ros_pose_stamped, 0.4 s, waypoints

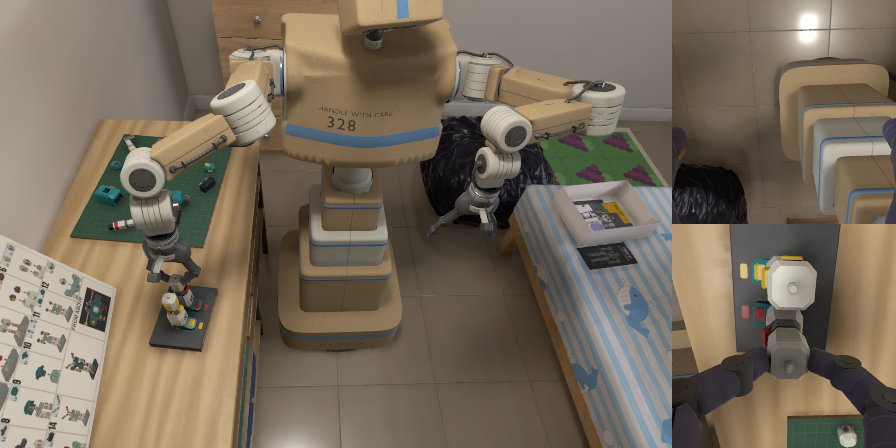R 435 -438 928, 2 -4 -100, -15 -99 3, 19, tips 0 -16 144, 0 20 146. L 345 222 966, 0 0 -100, 0 -100 0, 126, tips 0 75 146, 0 -74 147. Base. Camera 943 -171 1784, -61 9 -79, 6 100 7
right_pose: {position: {x: 0.4348, y: -0.4379, z: 0.9283}, orientation: {x: 0.997, y: -0.074, z: 0.014, w: 0.018}}
right_gripper: {position: 0.0190}
right_thumb: {thumb_x: 0.0000, thumb_y: -0.0156, thumb_z: 0.1440}
right_index: {index_x: 0.0000, index_y: 0.0200, index_z: 0.1457}
left_pose: {position: {x: 0.3448, y: 0.2218, z: 0.9664}, orientation: {x: 1.000, y: 0.000, z: -0.001, w: 0.001}}
left_gripper: {position: 0.1261}
left_thumb: {thumb_x: 0.0000, thumb_y: 0.0746, thumb_z: 0.1460}
left_index: {index_x: 0.0000, index_y: -0.0740, index_z: 0.1466}
base: {forward: 0.0000, left: 0.0000, turn_left: 0.000}

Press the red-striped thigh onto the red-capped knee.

right_pose: {position: {x: 0.4337, y: -0.4373, z: 0.9155}, orientation: {x: 0.997, y: -0.074, z: 0.011, w: 0.015}}
right_gripper: {position: 0.0045}
right_thumb: {thumb_x: 0.0000, thumb_y: 0.0237, thumb_z: 0.1164}
right_index: {index_x: 0.0000, index_y: -0.0366, index_z: 0.0987}
left_pose: {position: {x: 0.3452, y: 0.2214, z: 0.9666}, orientation: {x: 1.000, y: 0.000, z: -0.002, w: 0.000}}
